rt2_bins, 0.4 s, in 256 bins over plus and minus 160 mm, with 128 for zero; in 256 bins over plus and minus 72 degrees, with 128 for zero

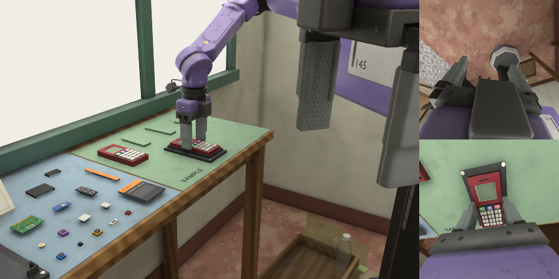R 391 -363 32, 1 -1 -100, -76 -65 0, 57. L 460 363 326, 0 0 -100, 0 -100 0, 94. Base. Camera 640 590 432, -27 -89 -37, -96 29 1

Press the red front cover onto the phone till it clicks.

0 128 128 135 128 128 128 130 128 128 128 128 128 128 0 128 128 128
